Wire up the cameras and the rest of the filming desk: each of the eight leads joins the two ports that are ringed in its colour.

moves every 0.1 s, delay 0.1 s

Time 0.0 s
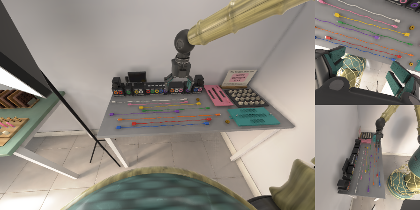C545 R528593369500600500600500506112e607479298

hold
B505500500
B518500500
B533500500
B540500500
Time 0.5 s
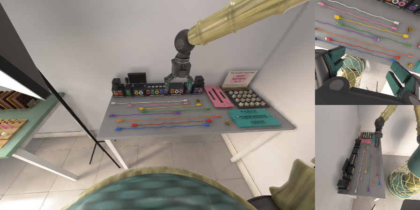C545 R528593369500600501600500506112e607479297

B538500501
B528500501
hold
hold
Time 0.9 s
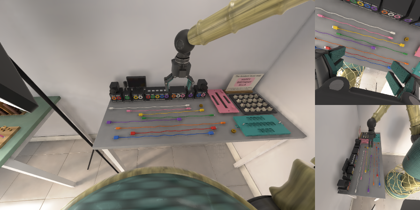C545 R528594368500600500600500506112e607479296

hold
hold
hold
hold
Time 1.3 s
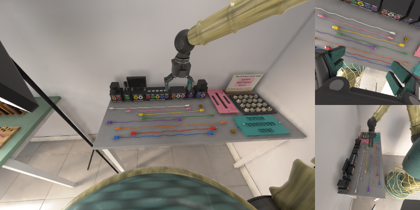C545 R528594368500600500600500506112e607479297

hold
R502504502500505500460
R505510506500511500460
R510519512500517500460
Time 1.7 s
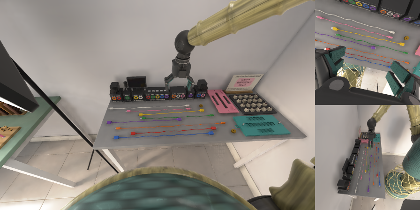C545 R529595369500600500600500501107e607479298

R514526516501522500460e488501511
R515529518501524500460e486502513
R515528518501525500500e483502513
R515527517501526499500e481502513
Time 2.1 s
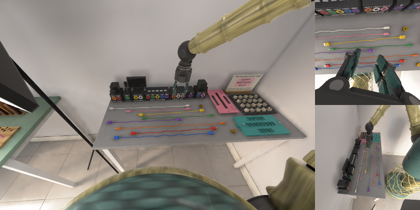C545 R535606376500600500595500468035e601480302

R515527516501526499500
R515527517501526500500
R515527518501526499500
R515528517501526499500e479507518
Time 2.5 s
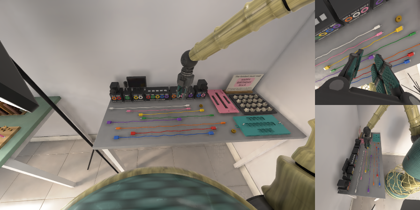C545 R541618384501600501574500433033e593481308

R514527517501526499500e482509518
R515527516501526499500
R515527517501526499500
R515528517501526499500
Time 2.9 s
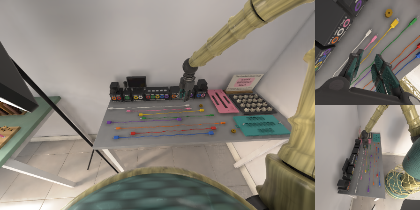C545 R548631392503600501542499409033e584485317

R516528518501525499500
R515525517501520500500e492517519
R513521515500514500500e498517517
R511517512500507500500e500514513
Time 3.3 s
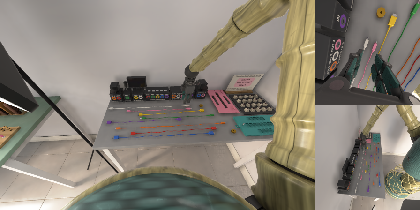C545 R555642399503600500509500400033e578491326

R508512509e501511509
R505507506501500499500e502506505
R502503502e501503503
Re499500501
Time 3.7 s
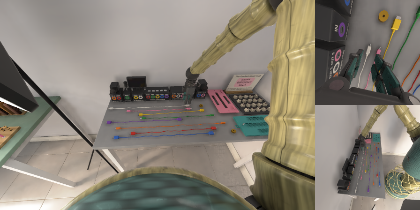C545 R558647403504600500505500400033e579497330

hold
hold
hold
hold
R500508500500500500486
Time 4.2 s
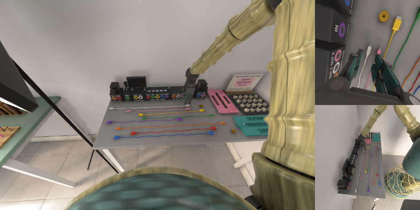C545 R558648403504600500506500400033e578497330

R499517500500499501500
R500521501
R500520501
R500514500
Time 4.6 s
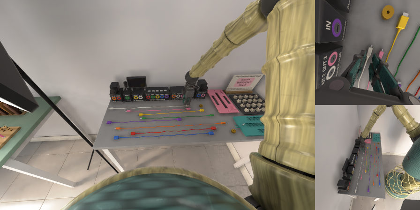C545 R558655403503600500506500400019e578501333

R500508499
R500504499
R500503500
hold
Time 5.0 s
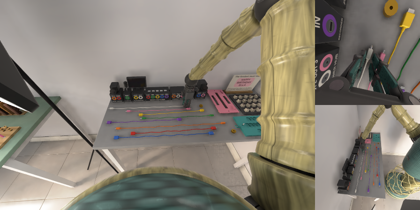C545 R558658403503600500506500400019e577503336

hold
R499499500500500500480
hold
hold
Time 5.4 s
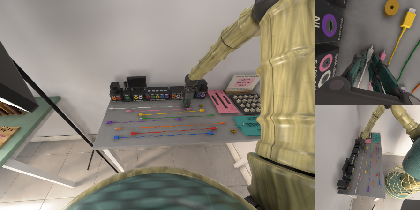C545 R558659403503600500506500400013e577504336

hold
hold
hold
R500487497
R500475495e505483485
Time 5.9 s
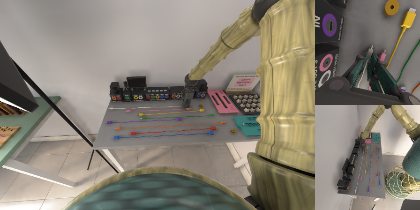C545 R558658403503600500506500400011e577504336

R497468494500497500500e506480483
R493471494500493500500e505482484
R493481497500485500500e509490489
R494492498499478500500e515500495
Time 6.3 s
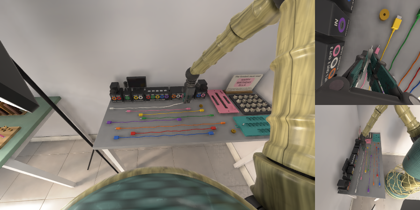C545 R556646401503600501514501401011e579496329

R495497499499474500500e518504498
R495499499500473500500e519505499
R494498499500473500500e519506500
R493498499500472500500e518506500
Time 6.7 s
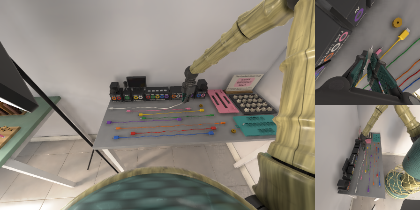C545 R554644400503600501551500414011e586496328

R494499499500472500500e517507500
R494500499500473500500e517508500
R494500500500473500500
R494500500500473500500
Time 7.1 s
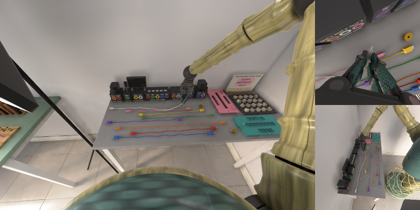C545 R551644400502600502582500443011e594499328

R494501500500473500500
R495501501500473500500e519513502
R496501502500473501500
R496502502500475501500
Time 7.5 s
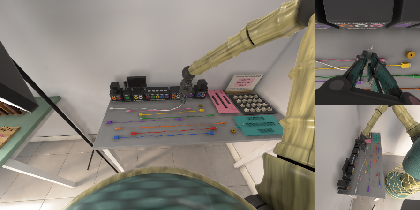C545 R549644401501600503598500482011e601504328

R493504506500481500500
R490507511500487499500
R492510513
R496509514
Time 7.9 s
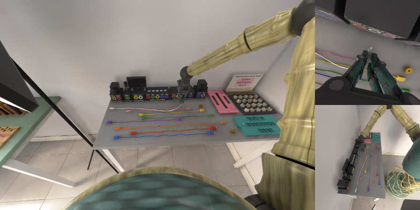C545 R546646404500600503600499508011e604509331

R499506509500500501500
R499503505
hold
hold
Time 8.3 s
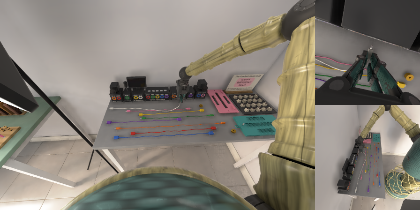C545 R545649408499600502600500508011e602513334

hold
hold
hold
R500499501
R499499503
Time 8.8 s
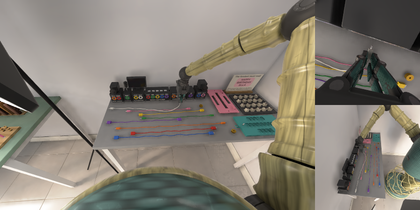C545 R545649408499600503600500508011e602513334

R499500505
R499500506e500504503
R499500505e501504502
R499499505e499503502
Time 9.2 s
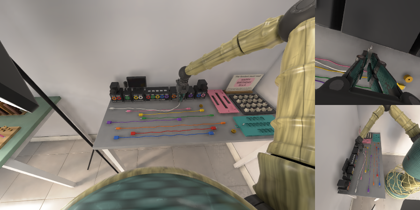C545 R545649410500600502600500508011e602514335

R499499506e499503502
R499499506e499503502
R500500505e499503502
R500500505e499502502
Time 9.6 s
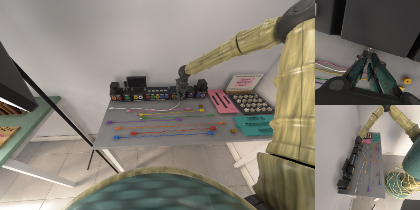C545 R545649412500600502600500508011e601515336

R500500507e498503503
R500501508e498503503
R499502509e498503503
R499502508e498503503
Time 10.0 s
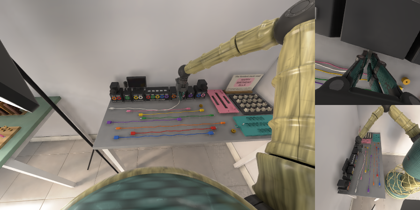C545 R545648414500600502600500508011e601516337

R499503509e498504503
R500503509e498504503
R500501501500500500500
R499502501501500500500
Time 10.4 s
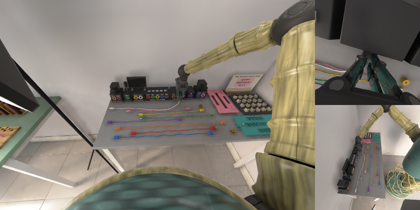C545 R545648415500600501600500507011e601517338

hold
hold
hold
hold
R499502504501499500500
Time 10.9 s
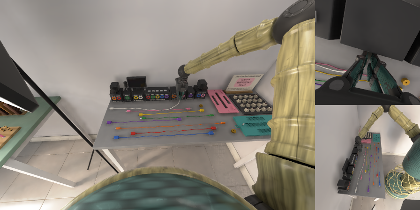C545 R545648415500600502600500507011e600516337

R499502505
R499502506
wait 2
R499502502
R499502499501500500510
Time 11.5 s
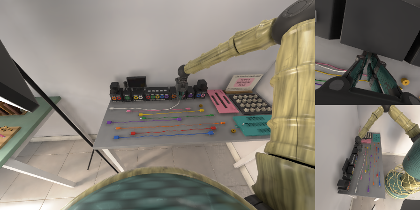C545 R545649415500600502600500508011e600516338

R499502498500500500508
hold
hold
R500498499
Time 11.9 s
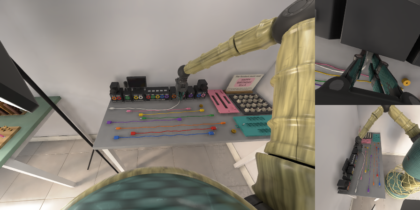C545 R544649414500600502600499508019e600516337

R500490495
R495482491500498500515
R478482488500492500500e498489494
R460487486500486500500e489494501
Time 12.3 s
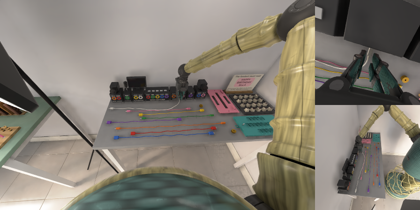C545 R544645412500600503600500509025e600513335

R447494488500482500500e478498507
R441498491500479500500e471503512
R439500492500479500500e469506515
R438500492500479501500e468508515
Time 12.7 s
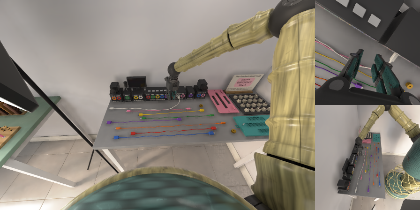C545 R523641407500600503594499534034e592512338

R438501492500478501500e467509514
R438501492500478501500e466511514
R438500493500479501500e466512513
R439501492500479501500e465513512
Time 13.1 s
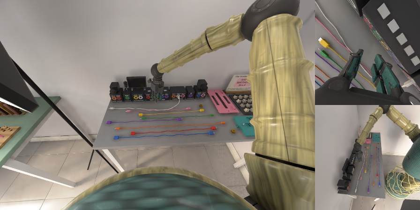C545 R495642403498600502578500563034e577515344

R439501492501479500500e464515512
R439500493501479500500
R438500492500479501500
R438500492500479501500e461518508
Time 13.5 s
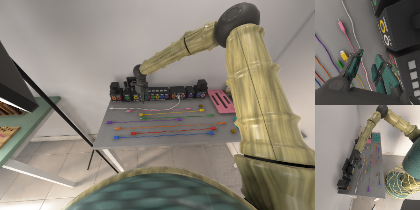C545 R468642400498600502553500585034e560522349

R439501492500479501500e461521508
R439501492500479501500e459521506
R439501492500479501500e457521503
R440501492501479501500e456523502
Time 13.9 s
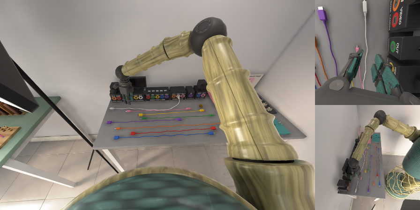C545 R441643396497600500524501597034e541530352

R446505494501482501500e459523500
R456509497501487501500e464521499
R469511499500493501500e473518499
R481509501e483513499
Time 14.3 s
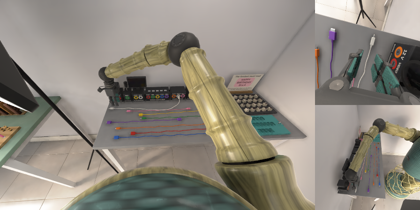C545 R418645393496600499497501600034e523540352

R491506501501500500500e491508500
R497502501e497503500
R499501500e499500500
hold
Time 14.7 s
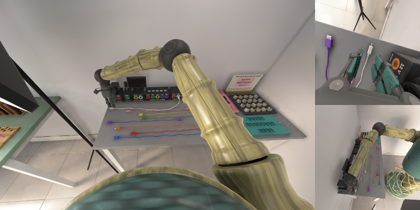C545 R412647393496600499495500600034e518544352

R500500500
hold
hold
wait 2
R500508501500499500486
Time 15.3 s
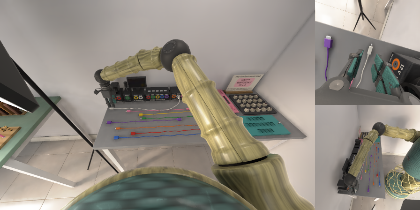C545 R412648393496600500495500600034e518545352

R500517502
R500521502
R499519501
R499513500
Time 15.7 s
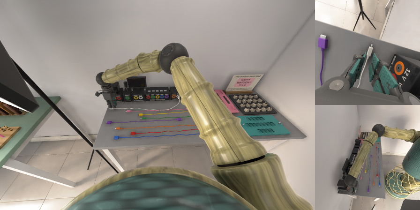C545 R412654394496600499494500600020e517548352

R500508500
R500505500
R500503500
hold
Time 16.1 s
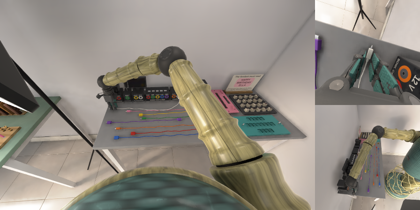C545 R412658394496600500494500600020e516551353

R500500500500500500480
hold
hold
hold
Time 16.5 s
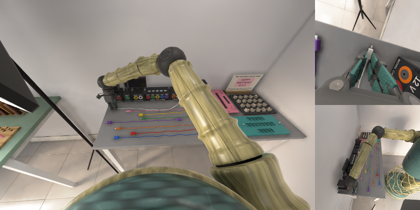C545 R412659394496600500494500600011e515551353

hold
hold
R500487497e504493499
R501475495e507485498
R506468494500502500500e510477497
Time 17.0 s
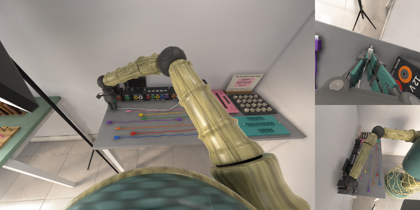C545 R412657394496600500494500600011e516549352

R510469494500506500500e513475497
R517479497500514500500
R524491500499522500500
R529497501499526500500
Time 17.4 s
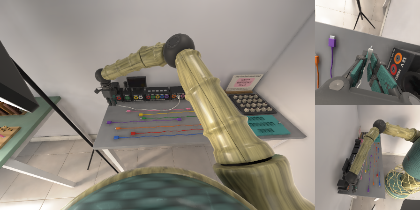C545 R416645392496600501505499600011e522539351

R532499501499527500500e519480497
R532498502500527500500e520481497
R532499502500527500500e517481496
R532499502500527500500e515480494
